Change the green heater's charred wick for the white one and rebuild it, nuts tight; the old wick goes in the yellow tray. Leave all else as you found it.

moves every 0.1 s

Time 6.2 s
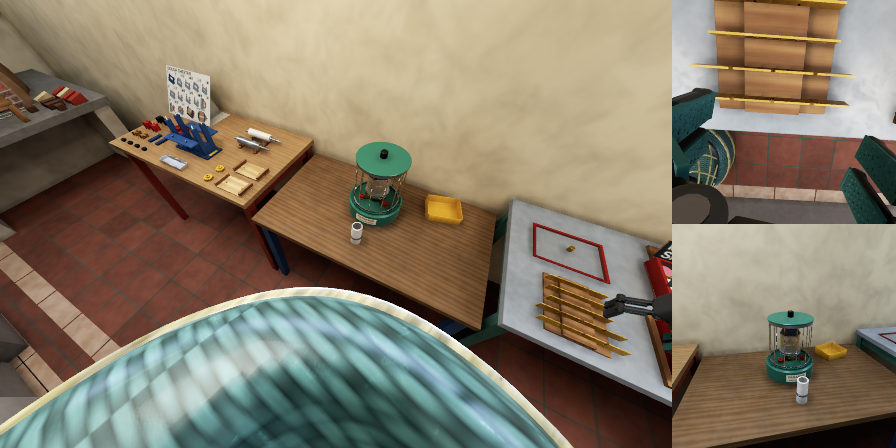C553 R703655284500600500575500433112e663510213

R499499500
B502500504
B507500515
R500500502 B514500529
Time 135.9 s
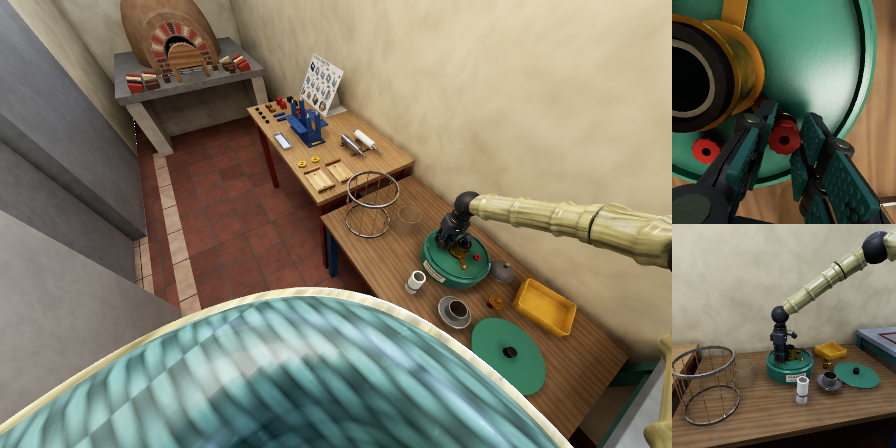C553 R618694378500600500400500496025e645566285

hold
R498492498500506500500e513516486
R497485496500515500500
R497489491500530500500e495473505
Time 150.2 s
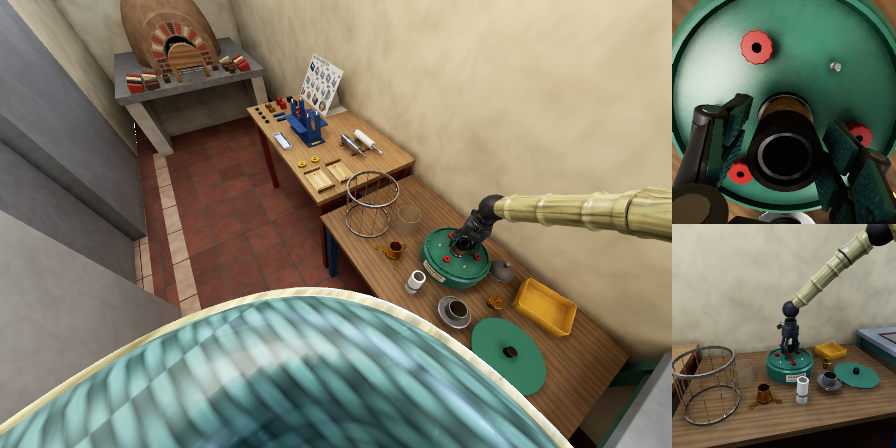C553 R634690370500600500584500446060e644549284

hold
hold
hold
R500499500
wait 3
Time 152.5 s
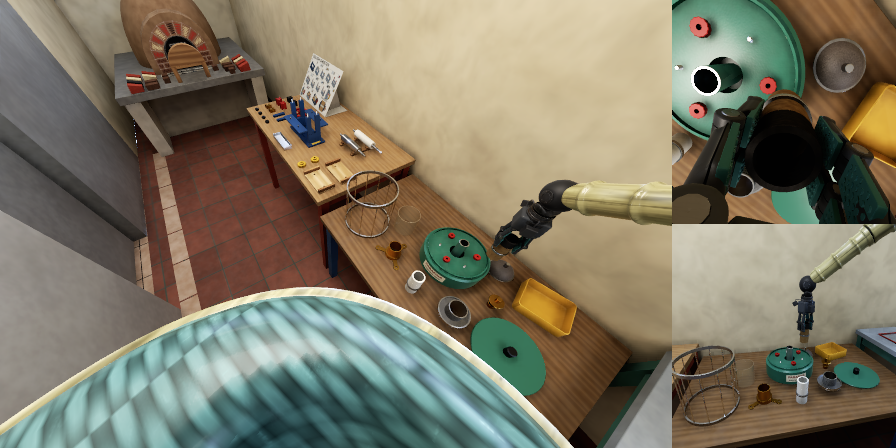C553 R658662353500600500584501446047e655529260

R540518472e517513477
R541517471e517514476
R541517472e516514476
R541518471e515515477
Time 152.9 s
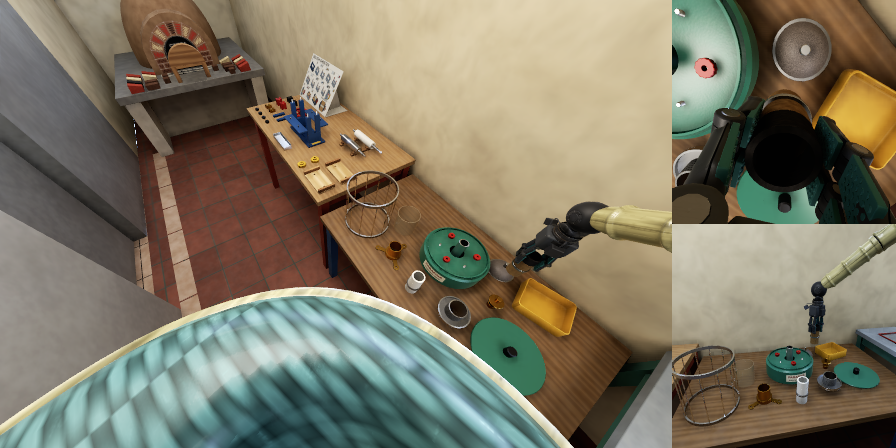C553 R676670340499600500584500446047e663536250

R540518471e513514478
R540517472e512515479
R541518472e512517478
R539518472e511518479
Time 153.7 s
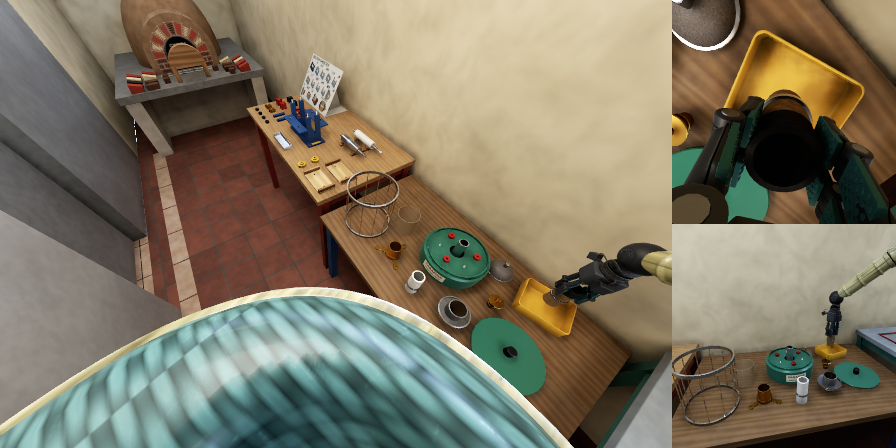C553 R707684318499600500584500446047e672550233

R508503495e501503497
Re500500499
hold
R499499500
hold
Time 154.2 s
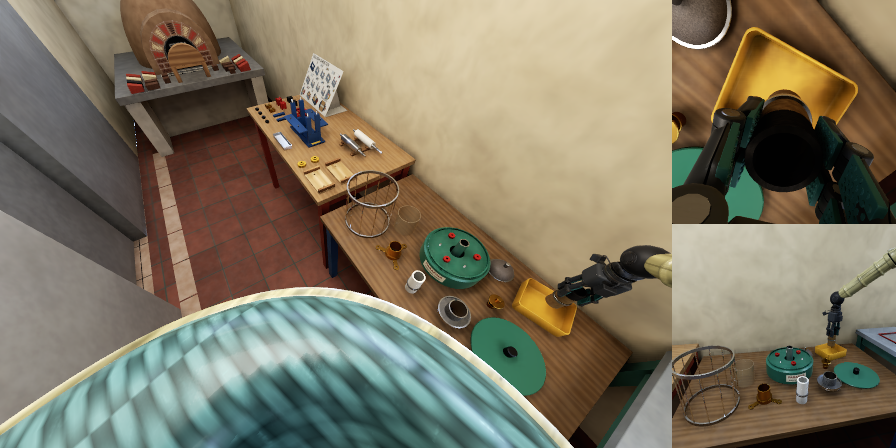C553 R709685317500600500584500446047e673551232

hold
R499507500
R499515500
R499523500
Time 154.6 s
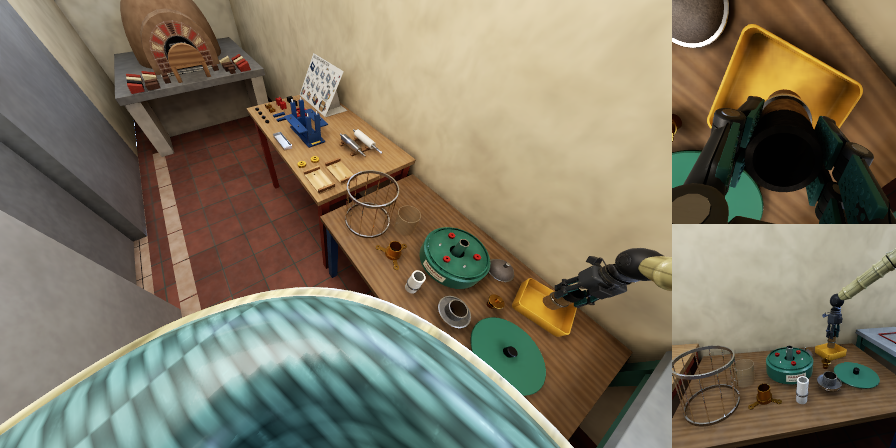C553 R709689317500600500584500446047e673553233

R499525501
R499524501e500518506
R499521500e500516503
R499516499
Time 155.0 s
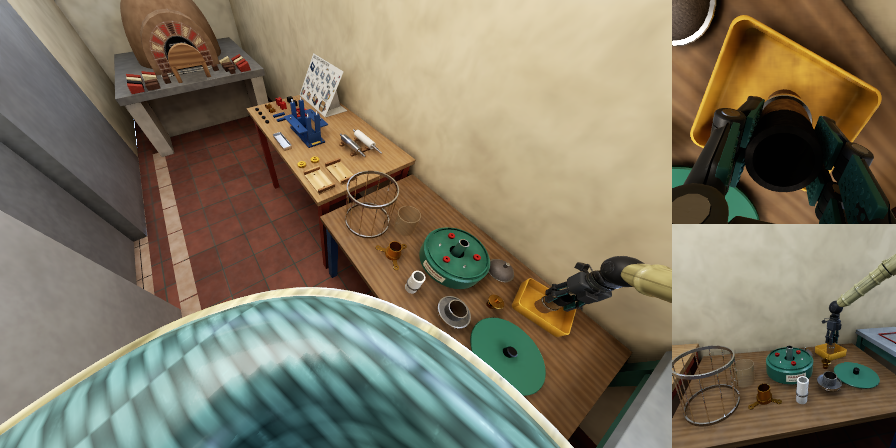C553 R708700317500600500584500446047e672561236

R499511500
hold
R500502501
hold
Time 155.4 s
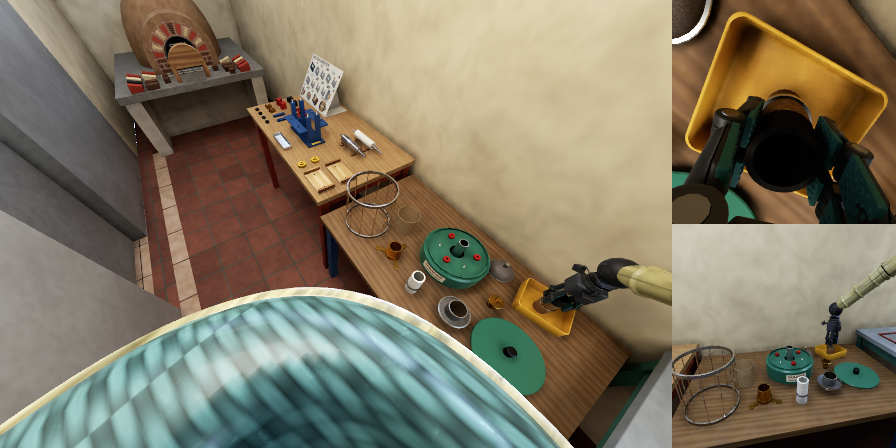C553 R709702317500600500584500446047e673563237

hold
R500502500500500500518
hold
hold
hold
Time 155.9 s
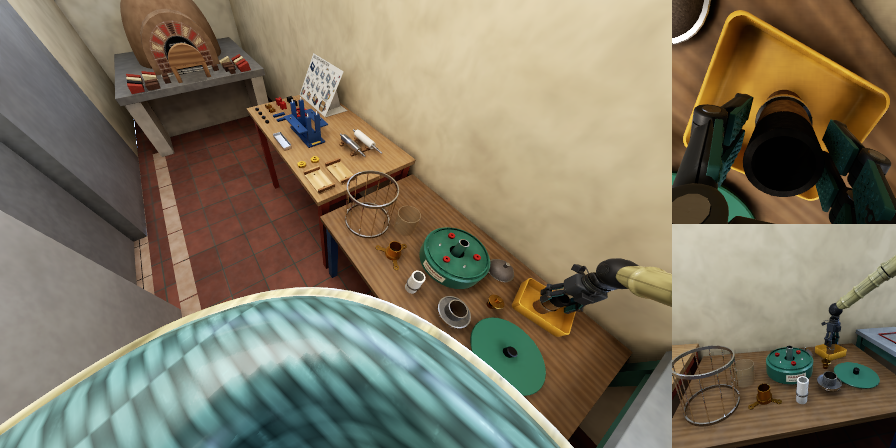C553 R708702317500600500584500446065e672563237

R499496500
R499488500
R500479500
R500471500
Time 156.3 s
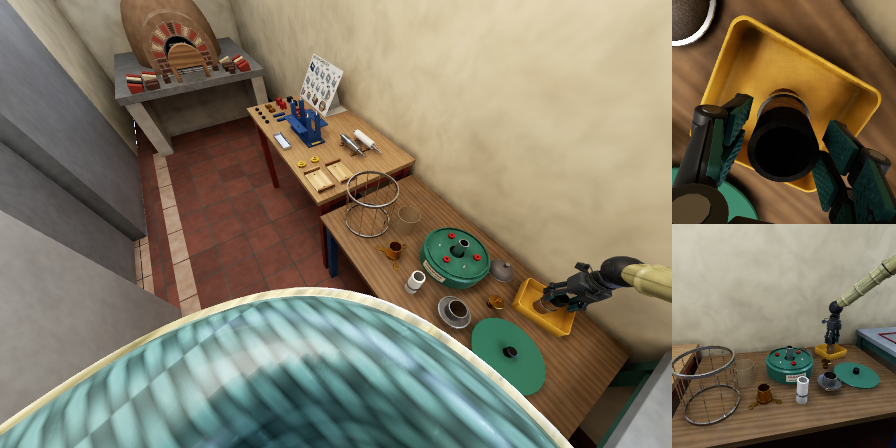C553 R708698317500600500584500446065e672560236

R497466500e501478490
R488465502e500475490
R477468504e498473494
R463481507e495475502
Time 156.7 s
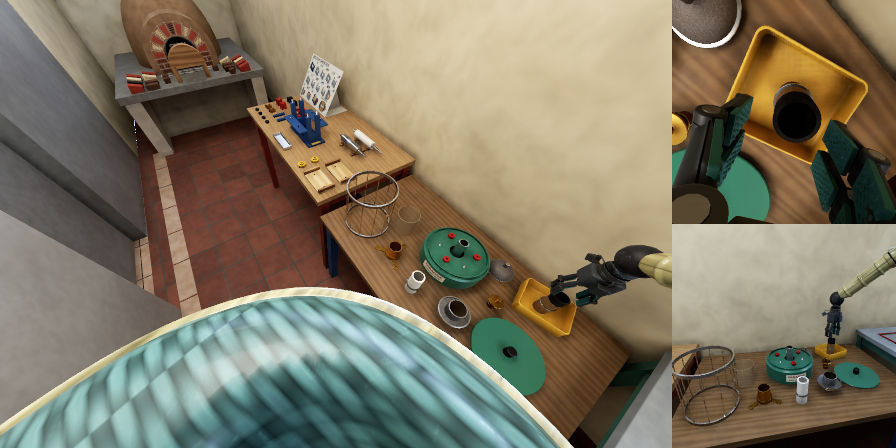C553 R703683318500600500584500446065e672548232

R452495508500500500503e493480511
R447500509e492483515
R447501509e491485518
R447501509e490487520
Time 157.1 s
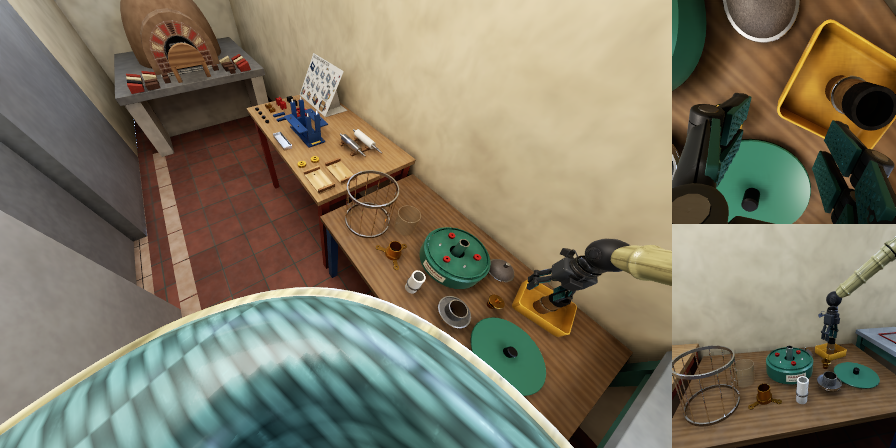C553 R681682322501600501584500446068e669539238

R447501509e489488522
R446502509e487488525
R447501509e486489526
R447501509e485490526
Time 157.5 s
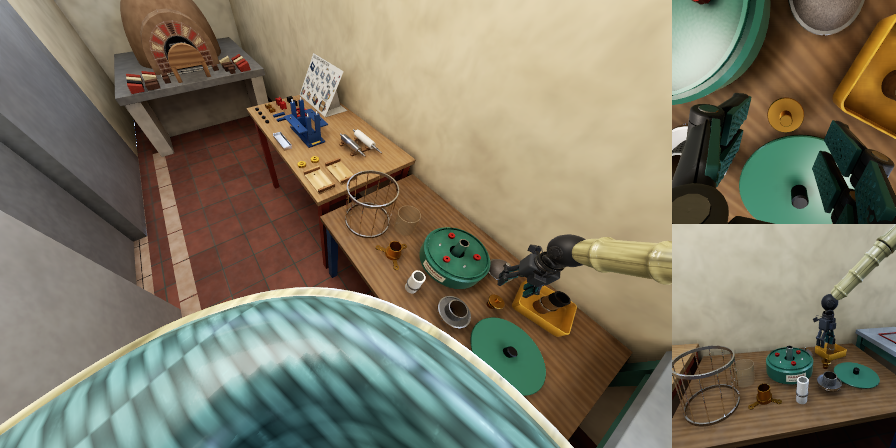C553 R658683326501600500584500446068e663534249

R448501508e483490528
R448501508e482491529
R447501509499500501503e480491530
R447502509e477494533
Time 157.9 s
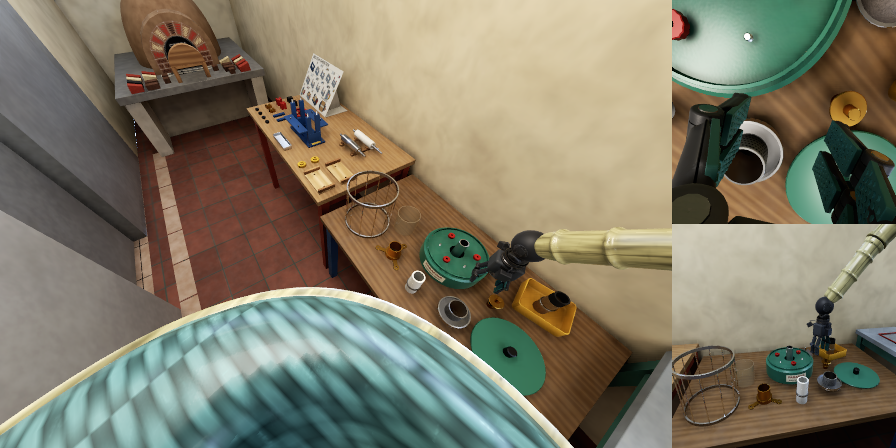C553 R635683330500600500584500446071e654529262

R448502509e476494532
R447501508e475493531
R447500508e472494532
R448501509e471495531
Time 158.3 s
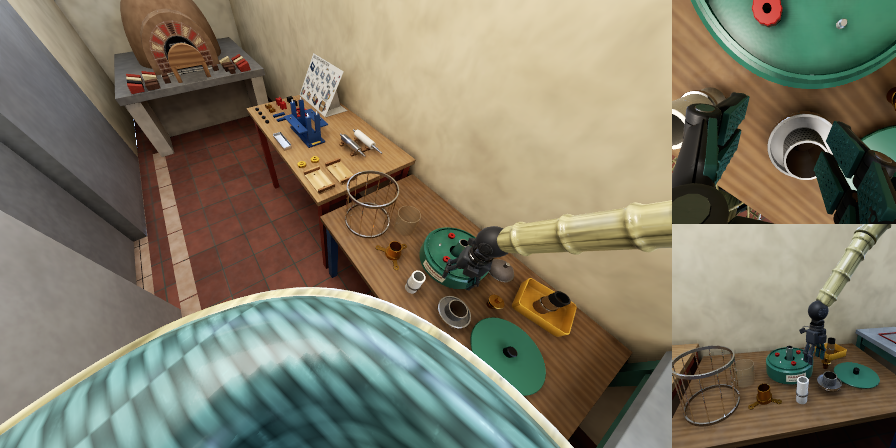C553 R612684334500600500584500446071e642526277

R448501509e471497530
R451501508e471498528
R456501507e473499525
R466501505e480500518
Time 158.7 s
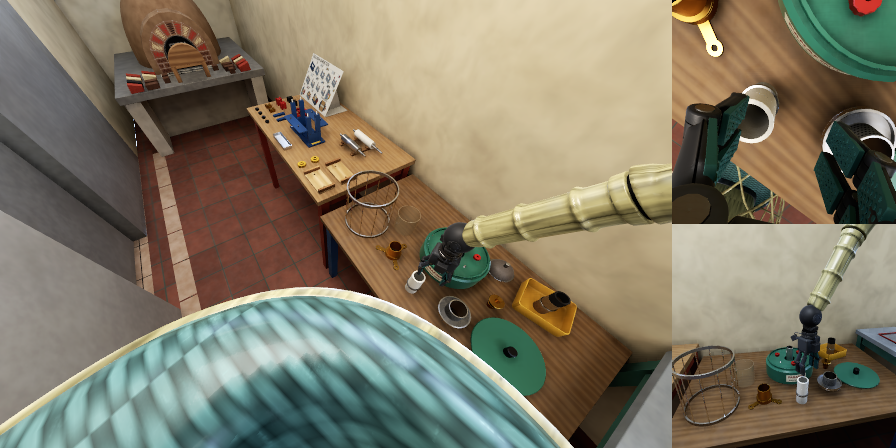C553 R591685338500600500584500446071e629524290

R478501504e487500511
R489501502e494501505
Re500499500
hold
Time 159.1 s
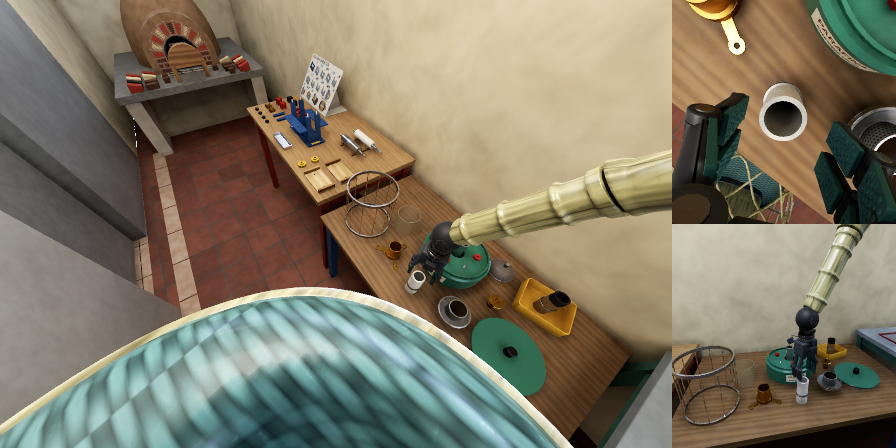C553 R585685339500600500584500446071e625524293

hold
R500507501500500500497
R499515502500500500495
R499522502e496516510
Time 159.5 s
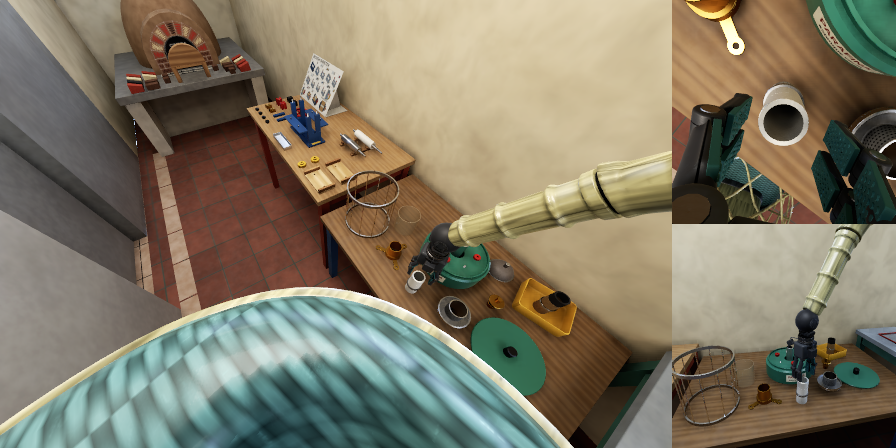C553 R585688339500600500584500446066e625527295

R500525501e497520510
R500525500e497520510
R499522500e496518509
R499517500e496513507
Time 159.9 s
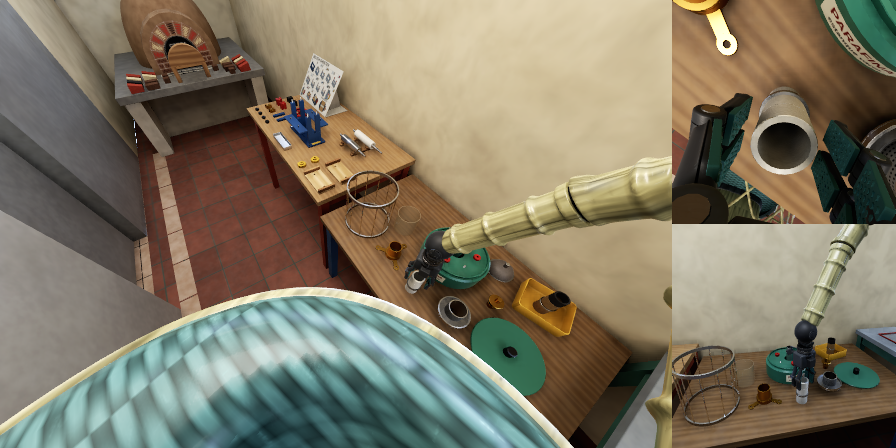C553 R584699339500600500584500446066e623536299

R500512500e497509505
R500506500e498504503
Re499501501
hold
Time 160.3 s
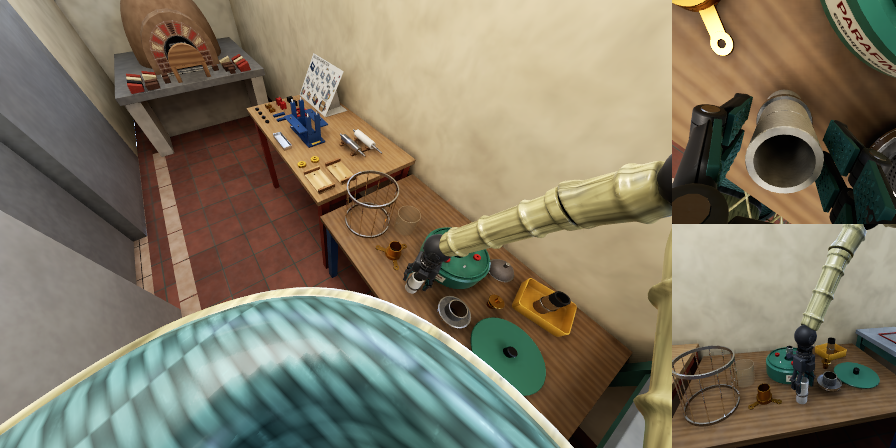C553 R584702339500600500584500446066e623538300

R500499500500500500472
hold
R500500500
hold
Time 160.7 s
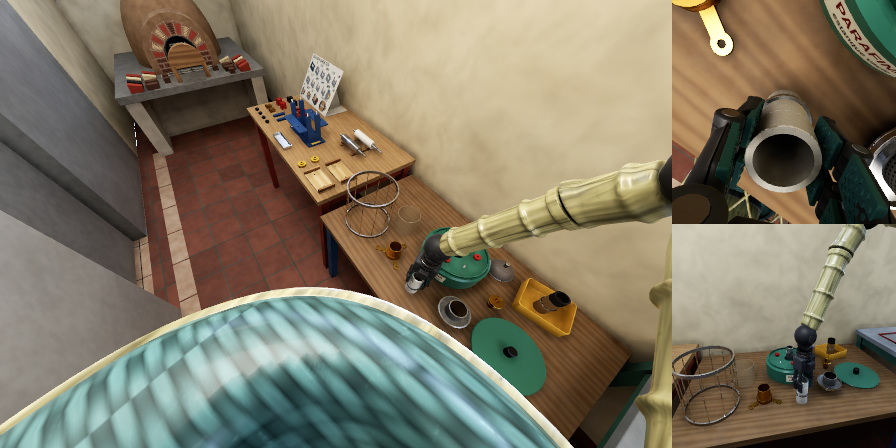C553 R585702339500600500584500446046e623538300

hold
hold
R500490500
R500479500e504484492
R500466500e507474486
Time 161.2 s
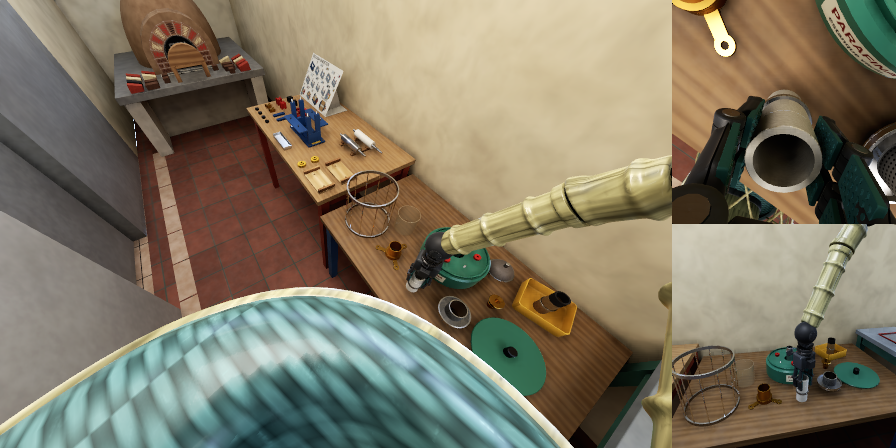C553 R585698339500600500584500446046e623535298

R502457501e509468481
R507452504e513467476
R512451508500500500500e517470472
R520454512e520478470
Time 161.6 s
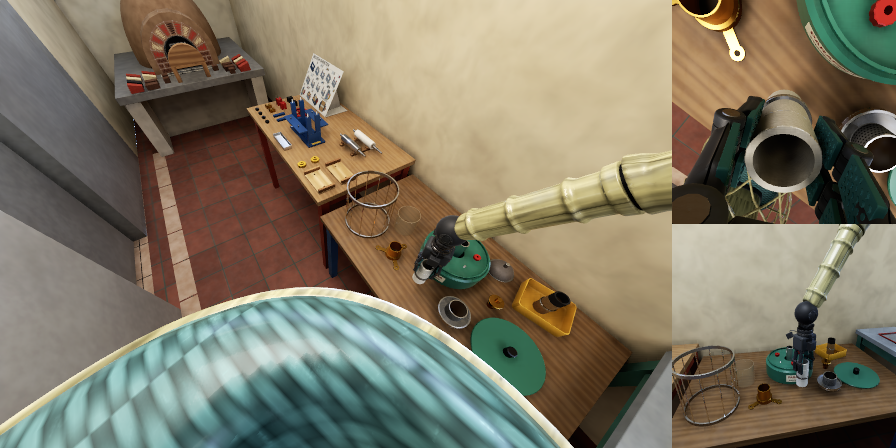C553 R587678341500600500584500446046e628521289

R527460517e521487472
R533468521e522495475
R538476524e520502480
R542483526e518508485
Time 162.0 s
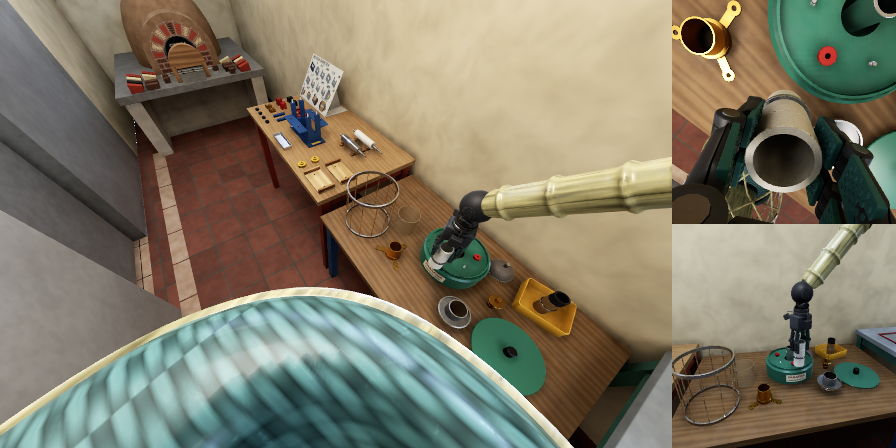C553 R601663350500600500584500446046e638517277

R543488528e516512489
R543491528e514515492
R543493527e512516495
R541493525e509514497
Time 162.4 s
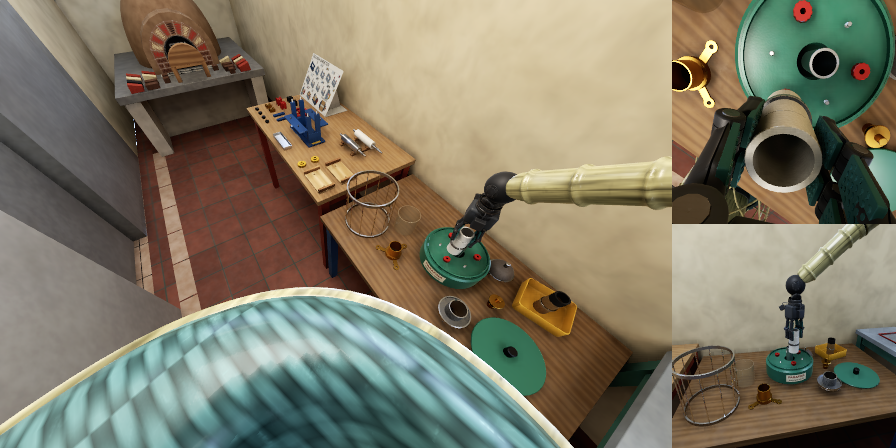C553 R621658362499600500584500446046e644524273

R536494523e507513499
R527495518e504511501
R518496512e502506501
R508498505e500502501
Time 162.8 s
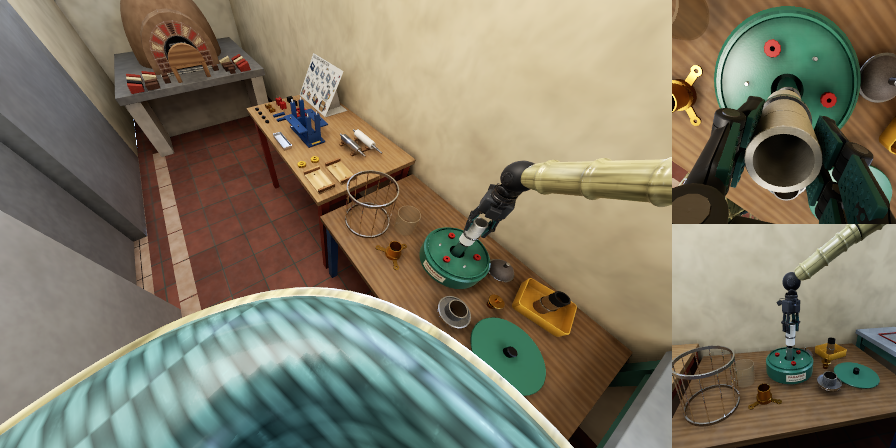C553 R633657369499600500584500446046e647529273

hold
hold
R500499500
R500501500
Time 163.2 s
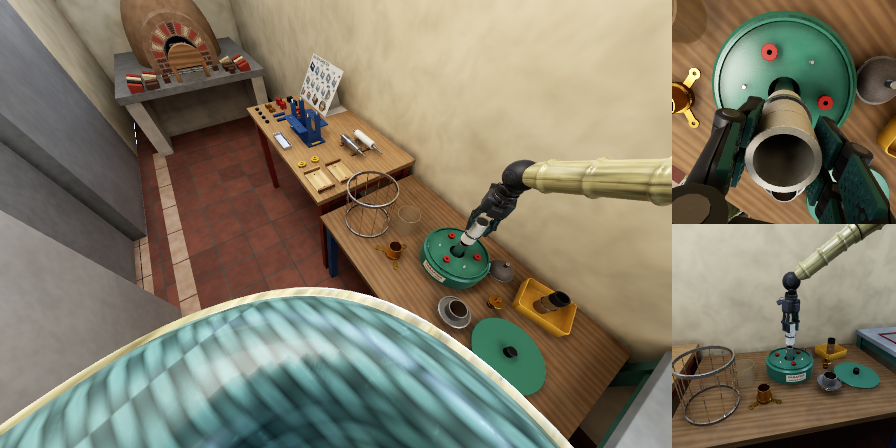C553 R634656370500600500584500446046e647529273

R500507501
R499512501
R499512501
R500510500
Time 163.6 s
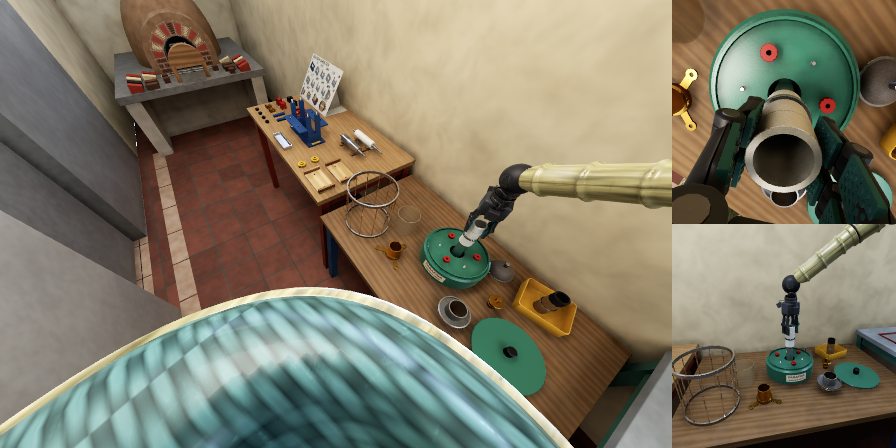C553 R634660370500600500584500446046e646531275

R500509500
R499508500
Re502504499
R500500500
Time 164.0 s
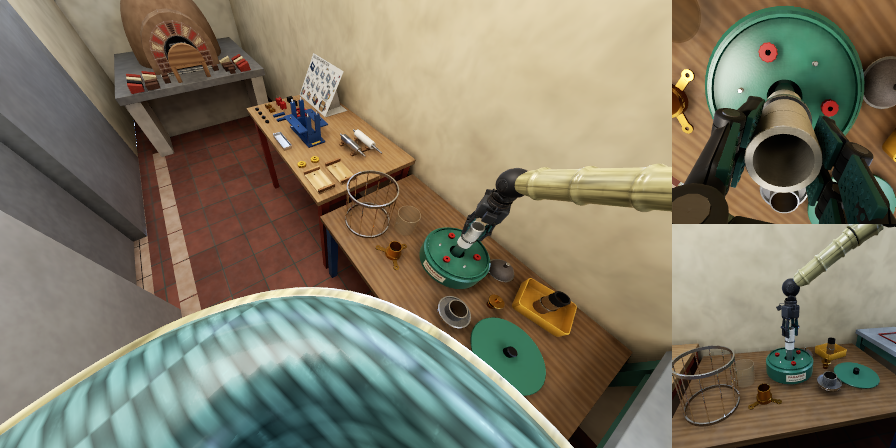C553 R634664370500600500584500446046e646533276

hold
hold
R499510500
R499520500
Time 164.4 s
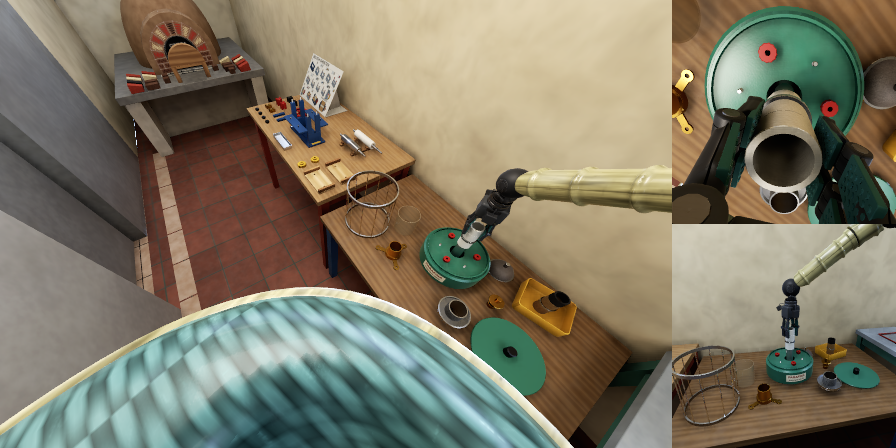C553 R634665370500600500584500446046e647535276

R500527500
R500528500e500519507
R500528500e500520507
R500527500e499518507
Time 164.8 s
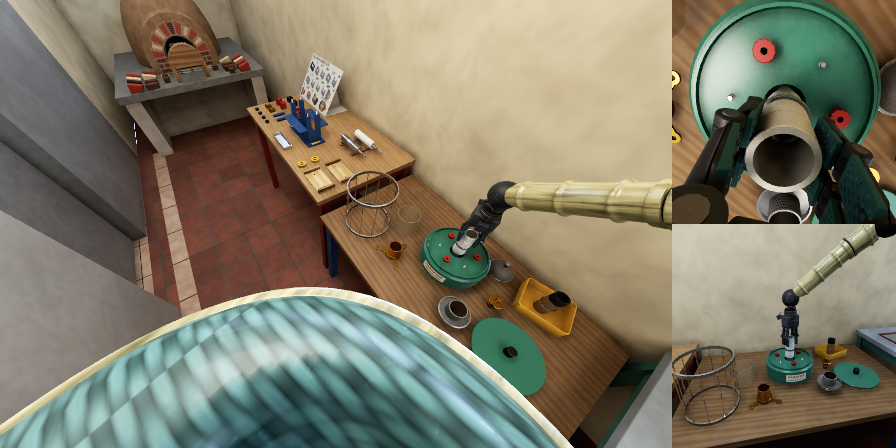C553 R634677370500600500584500446046e646543280

R499526500e499519507
R499525500
R500519500
R499513500
